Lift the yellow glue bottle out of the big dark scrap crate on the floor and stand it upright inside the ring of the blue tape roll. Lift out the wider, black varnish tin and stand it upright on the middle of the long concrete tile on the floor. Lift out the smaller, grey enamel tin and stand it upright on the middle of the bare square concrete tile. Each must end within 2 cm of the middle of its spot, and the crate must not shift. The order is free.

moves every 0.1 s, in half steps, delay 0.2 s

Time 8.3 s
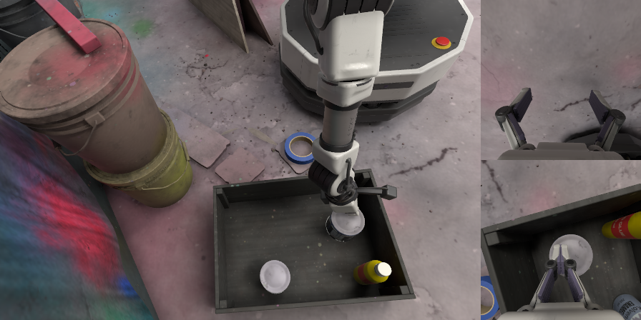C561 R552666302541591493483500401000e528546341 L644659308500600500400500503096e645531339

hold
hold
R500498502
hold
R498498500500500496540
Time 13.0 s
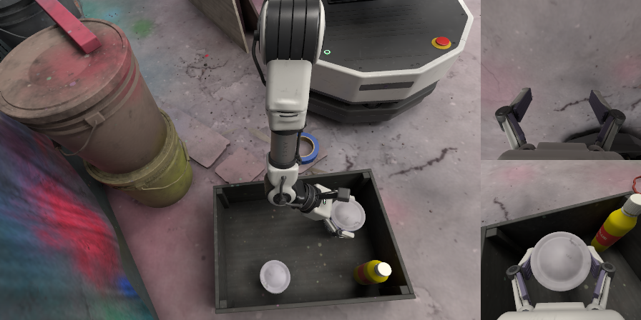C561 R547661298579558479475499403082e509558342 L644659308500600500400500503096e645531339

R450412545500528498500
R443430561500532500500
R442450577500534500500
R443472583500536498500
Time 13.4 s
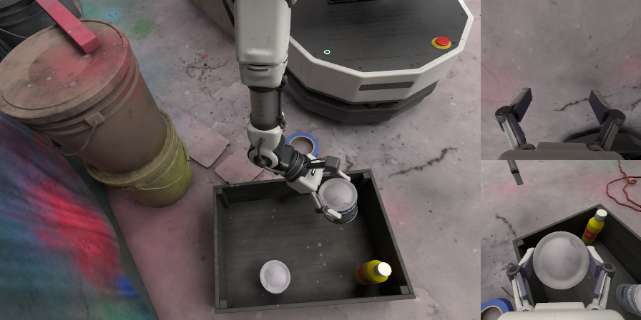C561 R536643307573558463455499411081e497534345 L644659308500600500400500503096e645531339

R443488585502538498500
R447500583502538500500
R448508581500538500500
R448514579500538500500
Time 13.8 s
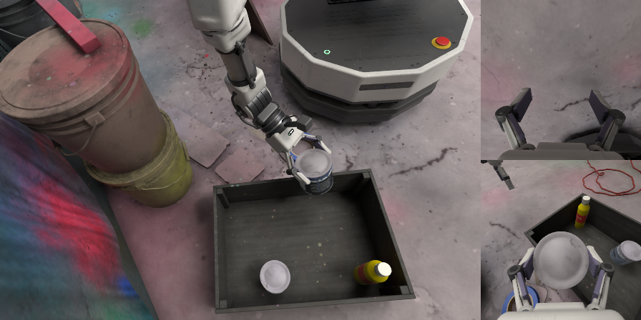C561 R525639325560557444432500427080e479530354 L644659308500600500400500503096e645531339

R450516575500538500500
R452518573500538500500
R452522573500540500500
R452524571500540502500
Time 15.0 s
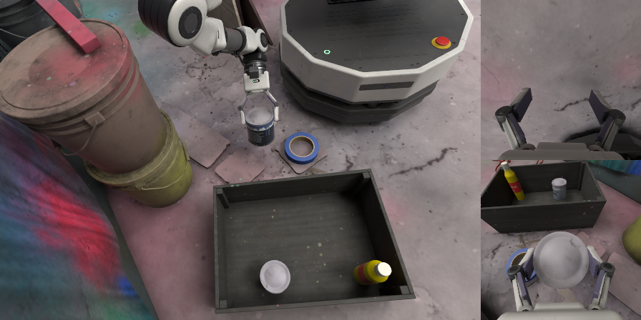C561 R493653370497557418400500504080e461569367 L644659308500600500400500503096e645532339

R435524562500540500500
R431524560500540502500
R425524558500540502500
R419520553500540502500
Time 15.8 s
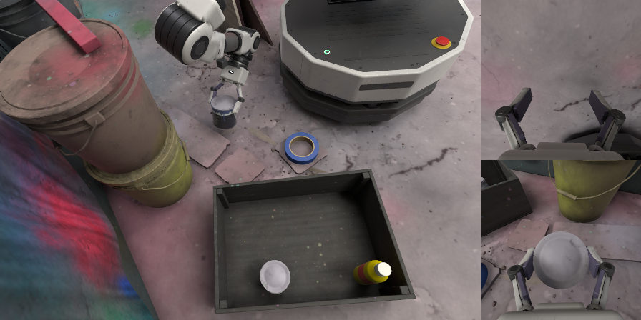C561 R461663394453557433418500558080e456582378 L644659308500600500400500503096e645532339

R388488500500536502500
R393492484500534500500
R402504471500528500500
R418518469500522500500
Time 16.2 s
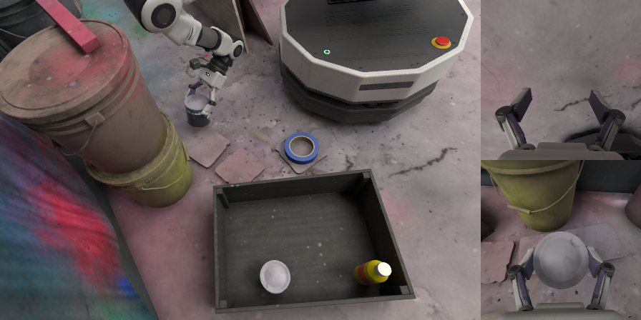C561 R437663394437557448436500577080e442566391 L644659308500600500400500503096e645532339

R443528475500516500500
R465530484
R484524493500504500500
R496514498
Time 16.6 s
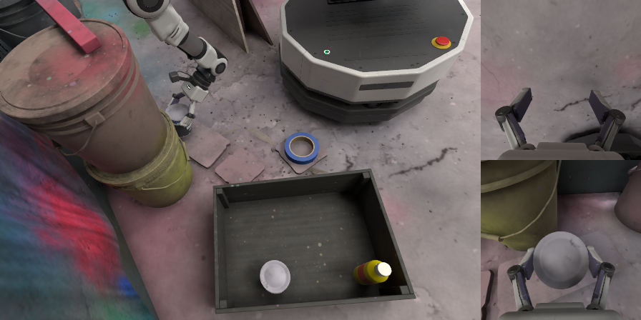C561 R424668389431557455446500584080e443565389 L644659308500600500400500503096e645532339

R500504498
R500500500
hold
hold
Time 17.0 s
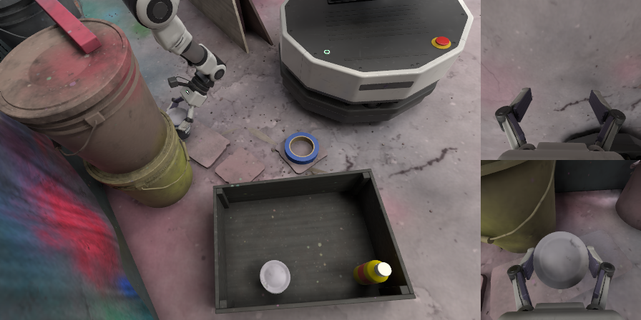C561 R423671389431557456446500584080e445567387 L644659308500600500400500503096e645532339

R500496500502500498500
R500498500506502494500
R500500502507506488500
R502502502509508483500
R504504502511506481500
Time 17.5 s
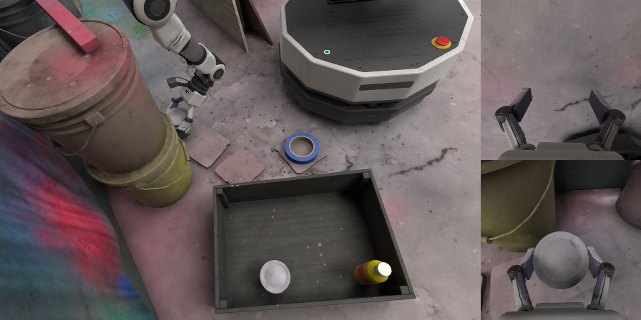C561 R423671389432561458447500585080e442564389 L644659308500600500400500503096e645532339

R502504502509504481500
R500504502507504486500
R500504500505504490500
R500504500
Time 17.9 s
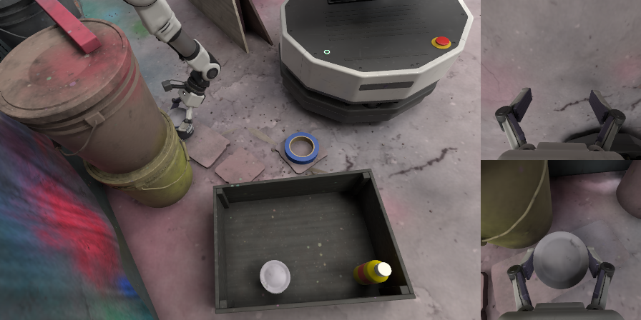C561 R423672389439572466452500587080e438557396 L644659308500600500400500503096e645532339

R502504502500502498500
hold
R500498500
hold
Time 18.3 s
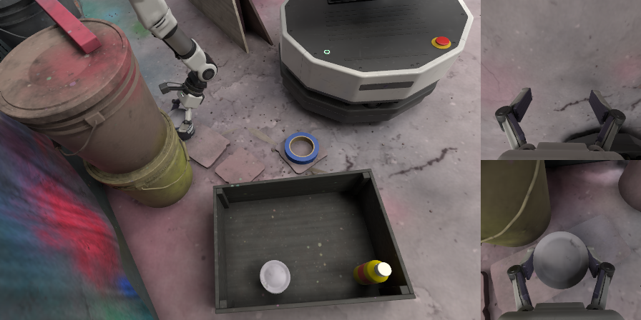C561 R424674389441575469453500588080e438557396 L644659308500600500400500503096e645532339

hold
R500498500500500500516
hold
hold
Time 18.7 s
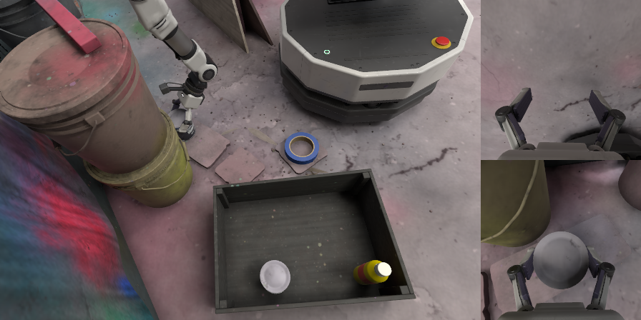C561 R424674389441575469453500588084e438557396 L644659308500600500400500503096e645532339

hold
R502496502
R506488506
R514478507
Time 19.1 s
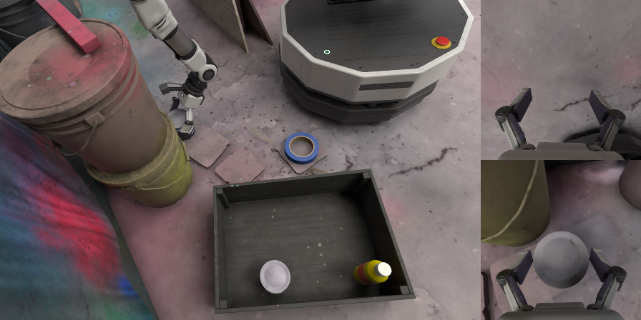C561 R424674389441575469453500588096e438557396 L644659308500600500400500503096e645532339

R530464506500498500500
R546454497
R556456467498494502500
R562460434498490502500
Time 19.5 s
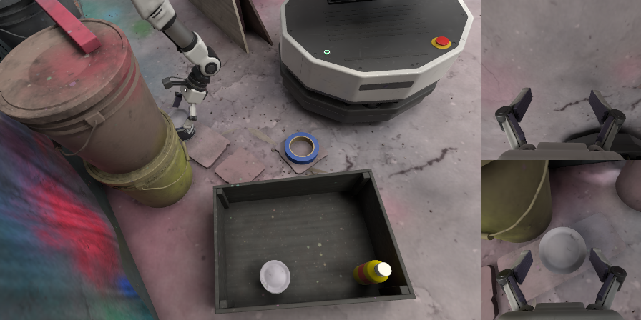C561 R430667390442575469453500588096e434553405 L644659308500600500400500503096e645532339

R563466416498486502500
R563470412498484502500
R561474410498482502500
R561474406498482502500
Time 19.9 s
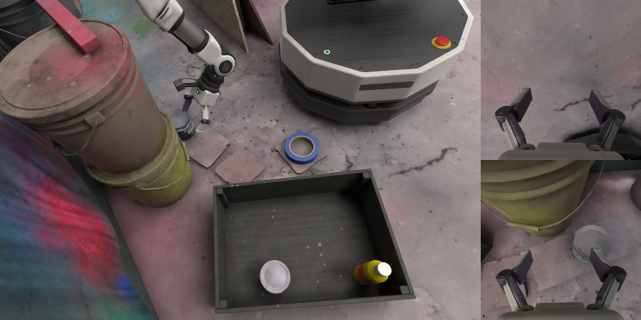C561 R443660374444574463445500583096e443548386 L644659308500600500400500503096e645532339

R561476406498480502500
R559476409496480502500
R559476409496478502500
R559476409496478502500
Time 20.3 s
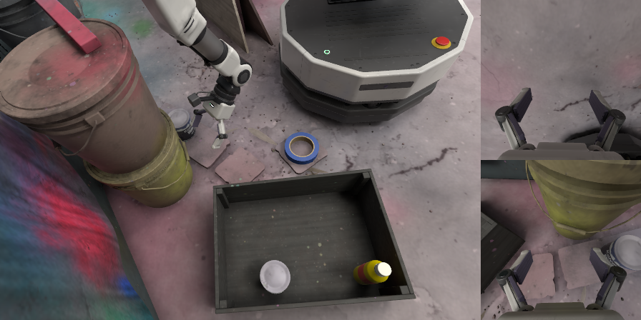C561 R456655354448572454434500575096e460542365 L644659308500600500400500503096e645532339

R559476409496478502500
R559476407496476502500
R559476409498476502500
R559476409498476502500
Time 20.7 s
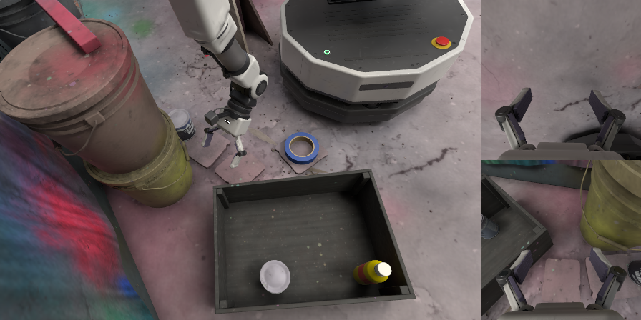C561 R469650334455570444422500563096e478536353 L644659308500600500400500503096e645531339

R559478407496476502500
R557480407496476500500
R555484405496478500500
R553492403496478500500
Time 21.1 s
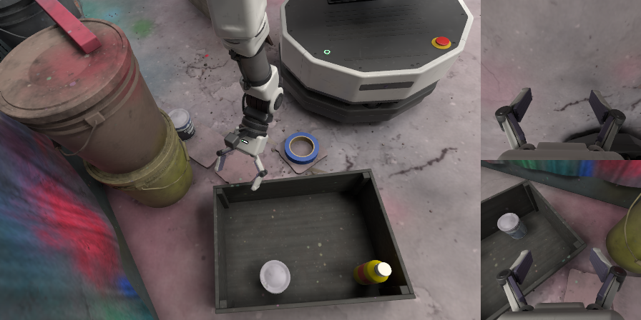C561 R482646314464568436413499549096e494531347 L644659308500600500400500503096e645531339

R551502401496478500500
R547508401496480500500
R543520405496482500500
R541534410496482500500
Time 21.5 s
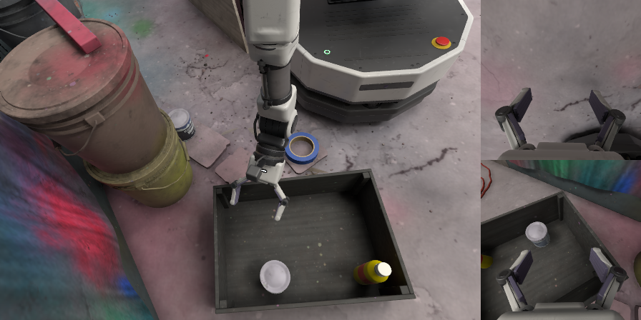C561 R492646292473566430406500535096e506533344 L644659308500600500400500503096e645531339

R534554426496484500500
R525568447498486500500
R514568467498490500500
R505556480498494500500
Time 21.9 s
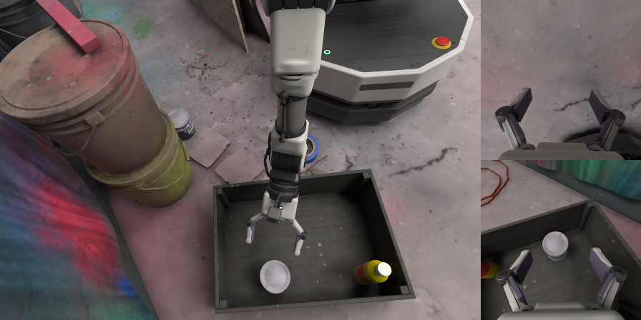C561 R500658275481565426403500524096e513548341 L644659308500600500400500503096e645531339

R499540490498496500500
R496522496
R494510498
R496502500
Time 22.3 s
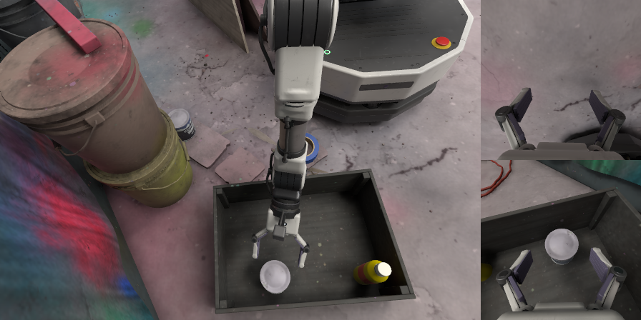C561 R501667272484564425402500521096e514558342 L644659308500600500400500503096e645531339

hold
hold
R498506498
R498516492
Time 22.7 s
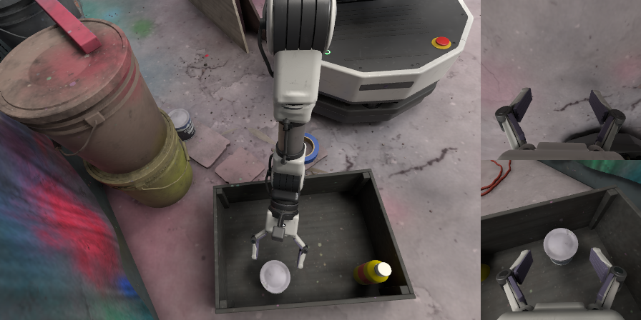C561 R501667272484564425402500521096e513559342 L644659308500600500400500503096e645531339

R495530484
R495542476
R495548474
R495546474
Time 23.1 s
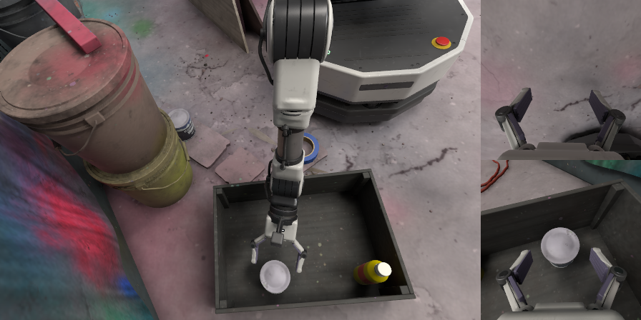C561 R500674268484564425402500521096e513568343 L644659308500600500400500503096e645531339

R495538478
R495530482
R497520488
R500510494
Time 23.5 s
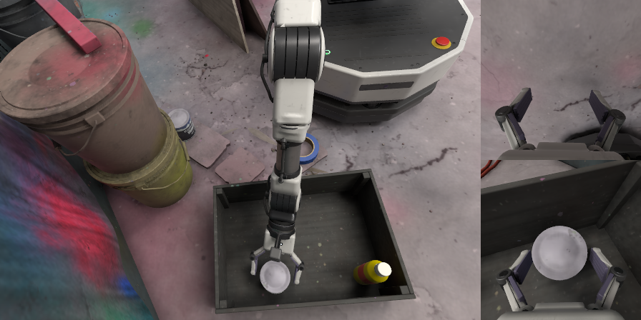C561 R499683263484564425402500521096e514582348 L644659308500600500400500503096e645531339

R500502498
hold
hold
R500498500500500500460
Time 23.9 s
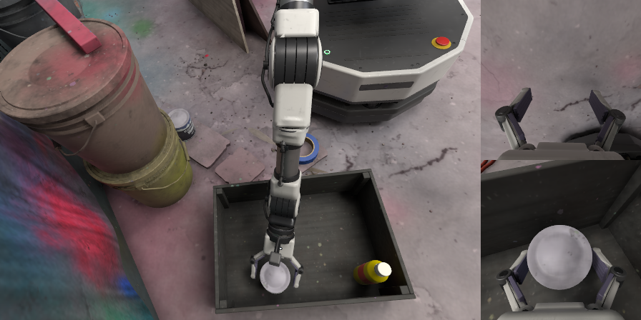C561 R499684262484564425402500521096e514586349 L644659308500600500400500503096e645531339

R500498500500500500460
R500496502500500500460
R500496502500500500460
R500498500500500500490
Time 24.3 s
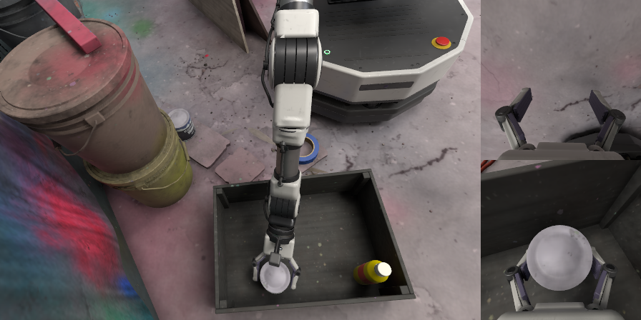C561 R499684262484564425402500521070e514586349 L644659308500600500400500503096e645531339

R500498500500500500490
R500496502500500500490
R500488502
R498476502
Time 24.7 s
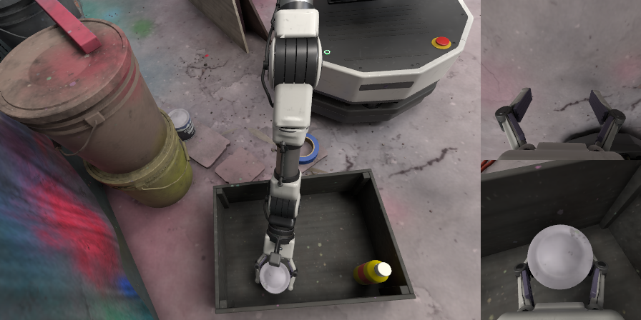C561 R499685262484564425402500521070e514586349 L644659308500600500400500503096e645531339

R496456506
R495440512
R491422521
R486408531
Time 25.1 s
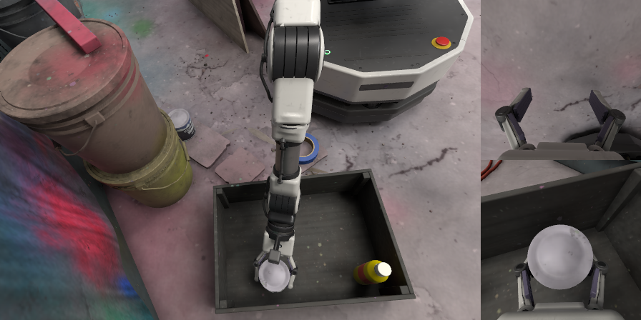C561 R498676264484564425402500521070e513574345 L644659308500600500400500503096e645531339

R482404541
R481408551
R478416563500502500500
R476426573
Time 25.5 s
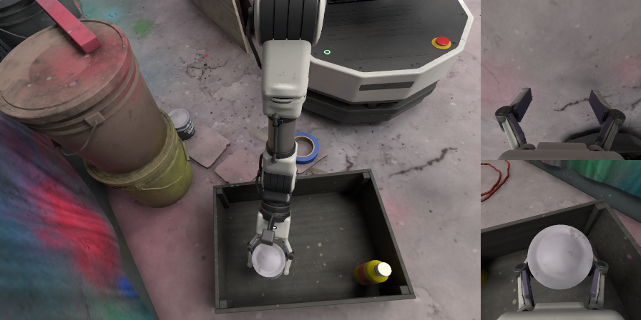C561 R495657272484564425402500521070e508549342 L644659308500600500400500503096e645531339

R475440586500502500500
R475452594500502500500
R473464598500504500500
R474474602
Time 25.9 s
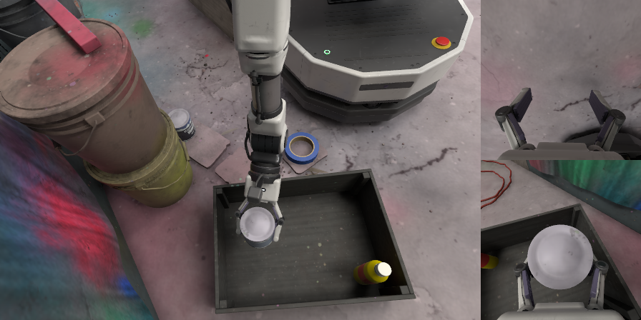C561 R490644290483564425403500522070e498531346 L644659308500600500400500503096e645531339

R474482606500504500500
R476490606
R474500606
R474508606500502502500
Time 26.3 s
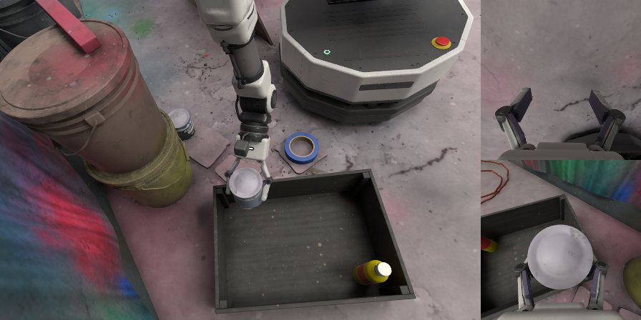C561 R485640312481564426403500524070e483527352 L644659308500600500400500503096e645531339

R474526602500504500500
R475544596
R479564581500502500500
R482578567500502502500
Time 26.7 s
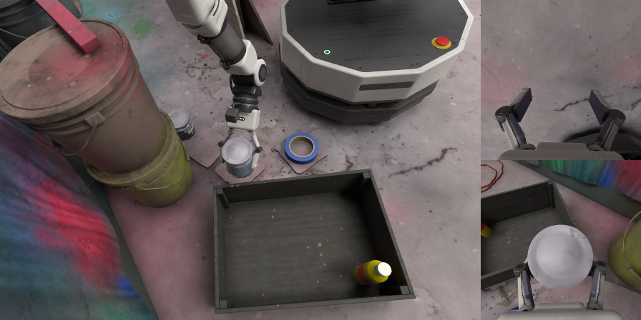C561 R479645334480564426403500526070e466537361 L644659308500600500400500503096e645531339

R485586551
R488584537502502500500
R491572525502502500500
R495556516
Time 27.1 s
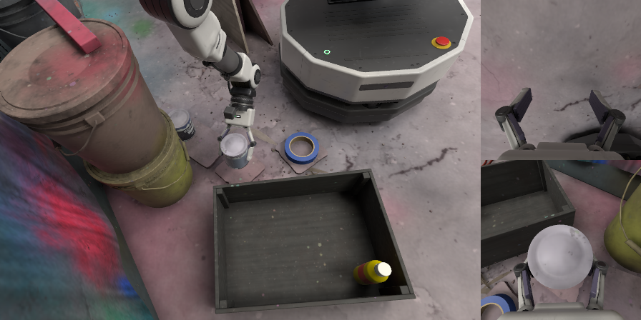C561 R476663345479564426404500527070e468557359 L644659308500600500400500503096e645531339

R498536508
R500520504
R500506502
R500500500
